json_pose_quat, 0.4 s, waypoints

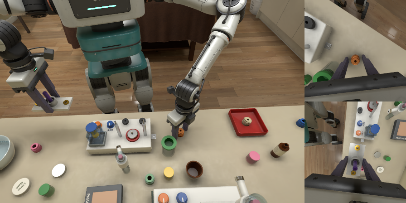R 340 -251 208, 0 0 -100, 98 -22 0, 57. L 475 213 15, 0 0 -100, -45 90 0, 54. Base. Camera 819 29 663, -64 13 -76, 24 97 -4
{"right": {"position": [0.340, -0.251, 0.208], "rotation": [0.002, 0.780, 0.626, 0.001], "gripper": 0.057}, "left": {"position": [0.475, 0.213, 0.015], "rotation": [0.001, 0.229, -0.973, 0.000], "gripper": 0.054}, "base": [0.000, 0.000, 0.000]}

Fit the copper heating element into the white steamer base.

{"right": {"gripper": 0.051}, "left": {"position": [0.475, 0.214, 0.015], "gripper": 0.000}}
